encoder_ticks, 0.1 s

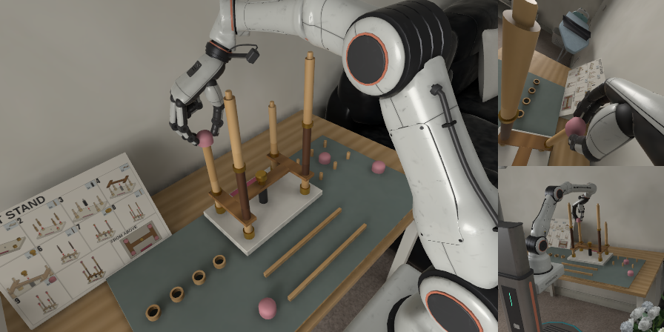R joints 9 31 69 10 94 -118, 692 43 341, -1 0 -100, 27 96 0, 34, tips 22 39 176, 34 95 178, 9 94 177, -14 61 80, -31 59 72. Torso joints 496. Base. Camera 84 351 781, 62 -45 -65, -65 -76 -9
2145,2395,2833,2158,3115,707,34,22,39,176,34,95,178,9,94,177,-14,61,80,-31,59,72,496,0,0,2048

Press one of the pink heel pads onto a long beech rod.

2145,2396,2826,2149,3125,708,20,25,74,164,31,78,173,8,78,172,-15,61,80,-30,59,73,495,0,0,2048
